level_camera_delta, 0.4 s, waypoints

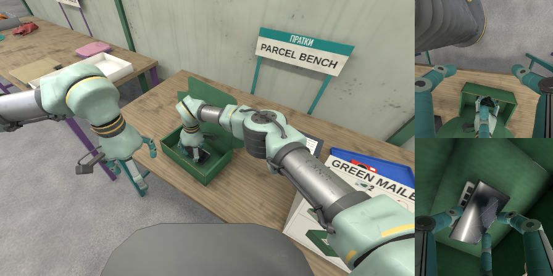R -58 625 473, 0 100 0, -65 0 -76, 57, tips 0 -47 147, 25 20 148, -24 20 148. L -185 422 264, 9 99 -5, -100 9 0, 100, tips 0 58 147, 50 -29 147, -50 -28 147. Base. Head 0 48. Camera 660, 0 75 67, 100 0 0

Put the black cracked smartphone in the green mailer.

R500504500500500500529t500470497i513492496m486492496 L500500501500500500499t500500500i500500500m500500500 B500500500
